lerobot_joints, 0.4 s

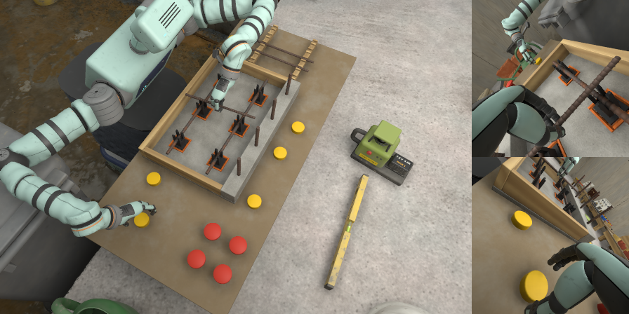R joints 132 134 -105 110 156 -86 -38, 437 -452 240, 1 0 -100, 50 87 0, 66, tips 12 0 105, 18 78 106, 3 78 106. L joints 123 59 -67 117 129 -70 16, 468 -15 297, 0 0 -100, -1 100 0, 5, tips 14 -28 105, 18 -46 106, 3 -45 106. Torso joints 31. Base. Camera 844 -593 1217, -22 41 -88, 88 48 0
{"right_j1.pos": 132.2, "right_j2.pos": 133.9, "right_j3.pos": -104.6, "right_j4.pos": 109.7, "right_j5.pos": 156.0, "right_j6.pos": -85.8, "right_j7.pos": -38.3, "right_grip.pos": 82, "right_thumb_x.pos": 12.1, "right_thumb_y.pos": -0.4, "right_thumb_z.pos": 104.5, "right_index_x.pos": 17.8, "right_index_y.pos": 78.1, "right_index_z.pos": 105.9, "right_middle_x.pos": 3.0, "right_middle_y.pos": 78.2, "right_middle_z.pos": 105.5, "left_j1.pos": 122.5, "left_j2.pos": 59.4, "left_j3.pos": -67.2, "left_j4.pos": 117.3, "left_j5.pos": 128.7, "left_j6.pos": -69.6, "left_j7.pos": 16.4, "left_grip.pos": 6, "left_thumb_x.pos": 13.5, "left_thumb_y.pos": -27.8, "left_thumb_z.pos": 104.7, "left_index_x.pos": 18.1, "left_index_y.pos": -45.9, "left_index_z.pos": 105.5, "left_middle_x.pos": 3.4, "left_middle_y.pos": -45.0, "left_middle_z.pos": 105.6, "t1.pos": 30.5, "forward.pos": 0.0, "left.pos": 0.0, "turn_left.pos": 0.0}

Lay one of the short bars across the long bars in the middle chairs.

{"right_j1.pos": 132.2, "right_j2.pos": 133.9, "right_j3.pos": -104.7, "right_j4.pos": 109.7, "right_j5.pos": 156.0, "right_j6.pos": -85.8, "right_j7.pos": -38.4, "right_grip.pos": 82, "right_thumb_x.pos": 12.2, "right_thumb_y.pos": -0.3, "right_thumb_z.pos": 104.5, "right_index_x.pos": 17.7, "right_index_y.pos": 77.7, "right_index_z.pos": 105.8, "right_middle_x.pos": 3.0, "right_middle_y.pos": 77.6, "right_middle_z.pos": 105.5, "left_j1.pos": 122.3, "left_j2.pos": 58.9, "left_j3.pos": -67.3, "left_j4.pos": 117.1, "left_j5.pos": 127.9, "left_j6.pos": -69.2, "left_j7.pos": 16.3, "left_grip.pos": 0, "left_thumb_x.pos": 12.6, "left_thumb_y.pos": -35.8, "left_thumb_z.pos": 101.7, "left_index_x.pos": 17.7, "left_index_y.pos": -41.5, "left_index_z.pos": 104.0, "left_middle_x.pos": 3.7, "left_middle_y.pos": -41.2, "left_middle_z.pos": 103.8, "t1.pos": 30.6, "forward.pos": 0.0, "left.pos": 0.0, "turn_left.pos": 0.0}
